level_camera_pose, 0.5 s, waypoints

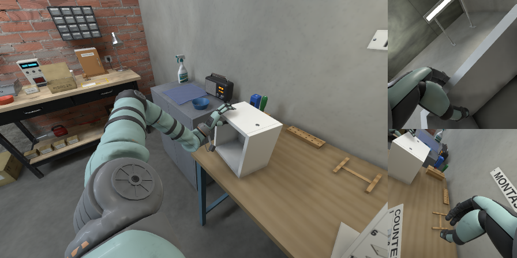R 545 193 151, 0 100 0, 7 0 100, 18, tips 12 24 105, 20 55 106, 5 54 106. L 140 348 557, 88 10 47, -8 100 -6, 46, tips 13 -10 105, 18 -68 105, 3 -68 105. Base. Head 54 35. Camera 583, -3 60 80, 100 5 0
R636548288500600500507500600018t500500500i500500500m500500500 L535587389588510547492600494046t500500500i500500500m500500500 B500500500 E500500

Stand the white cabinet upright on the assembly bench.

L519585381588509547492600494046
